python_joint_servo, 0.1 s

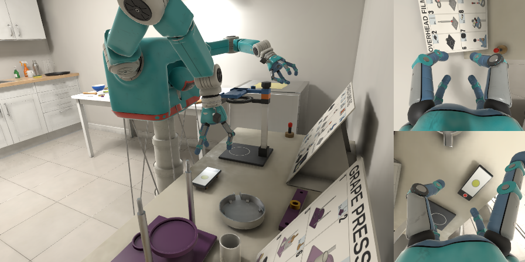R joints 112 62 -127 134 -102 49 109, 344 -246 136, 11 -4 -99, -94 31 -12, 72, tips 0 -43 124, 95 0 110, 0 42 123, -92 0 113. L joints 57 86 -56 121 -106 33 -99, 514 266 273, 65 -48 -59, -76 -49 -43, 56, tips 0 34 123, 35 0 123, 0 -35 123, -35 0 123. Torso joints 455. Base. Camera 579 -917 441, -39 86 -34, 92 39 -6
right.servo_j([1.957, 1.079, -2.208, 2.347, -1.772, 0.862, 1.908])
right.gripper.move(0.072)
right.move_thumb(0.000, -0.043, 0.124)
right.move_index(0.095, 0.000, 0.110)
right.move_middle(0.000, 0.042, 0.123)
right.move_ring(-0.092, 0.000, 0.113)
left.servo_j([0.998, 1.497, -0.972, 2.119, -1.856, 0.584, -1.727])
left.gripper.move(0.056)
left.move_thumb(0.000, 0.034, 0.123)
left.move_index(0.035, 0.000, 0.123)
left.move_middle(0.000, -0.035, 0.123)
left.move_ring(-0.035, 0.000, 0.123)
torso.move(0.455)
base.move(0.000, 0.000, 0.000)

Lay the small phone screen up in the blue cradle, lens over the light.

right.servo_j([1.817, 1.061, -2.207, 2.343, -1.876, 0.845, 1.844])
right.gripper.move(0.071)
right.move_index(0.097, 0.000, 0.108)
right.move_middle(0.000, 0.043, 0.123)
right.move_ring(-0.095, 0.000, 0.109)
left.servo_j([0.999, 1.498, -0.971, 2.119, -1.854, 0.583, -1.729])
